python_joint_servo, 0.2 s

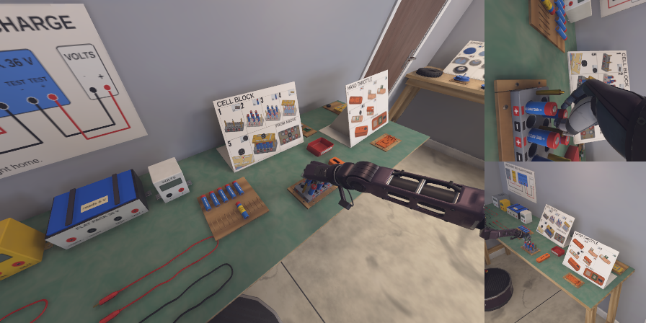R joints 92 57 -112 105 67 -21 -23, 555 -168 65, 54 -11 -84, 26 96 4, 10, tips 13 23 104, 13 54 105, 6 38 53, -8 35 48, -19 35 43. Torso joints 654. Base. Camera 132 11 529, 70 12 -70, 17 -99 0
arm.servo_j([1.604, 0.995, -1.958, 1.828, 1.175, -0.373, -0.405])
arm.gripper.move(0.010)
arm.move_thumb(0.013, 0.023, 0.104)
arm.move_index(0.013, 0.054, 0.105)
arm.move_middle(0.006, 0.038, 0.053)
arm.move_ring(-0.008, 0.035, 0.048)
arm.move_little(-0.019, 0.035, 0.043)
torso.move(0.654)
base.move(0.000, 0.000, 0.000)

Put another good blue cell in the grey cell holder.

arm.gripper.move(0.011)
arm.move_thumb(0.013, 0.022, 0.104)
arm.move_index(0.013, 0.055, 0.105)
arm.move_middle(0.006, 0.038, 0.054)
arm.move_ring(-0.008, 0.035, 0.047)
arm.move_little(-0.019, 0.035, 0.044)
